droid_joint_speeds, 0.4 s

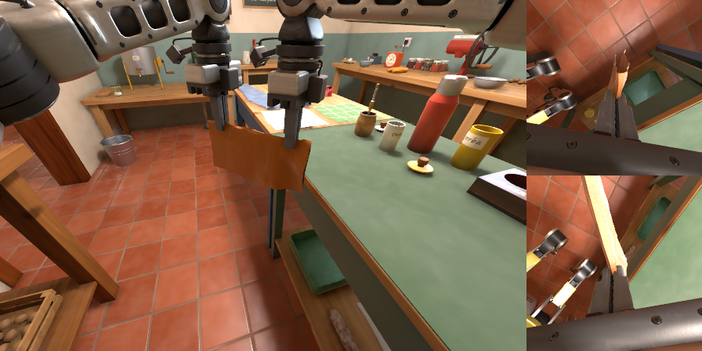R joints 122 12 -104 72 122 -94 -5, 470 -32 953, -1 0 -100, 89 -46 -1, 2. L joints 113 15 -96 53 108 -103 -79, 548 118 953, 0 0 -100, 88 -47 0, 2. Torso joints 224. Base. Head 3 36. Camera 128 4 1114, 81 4 -58, 5 -100 0

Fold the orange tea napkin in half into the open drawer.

[0.00, -0.01, 0.00, 0.00, 0.00, 0.00, 0.00, 0.99, 0.00, 0.02, 0.00, 0.01, 0.00, 0.00, 0.00, 1.00, 0.000, -0.001, 0.000, -0.195, 0.00, 0.00]
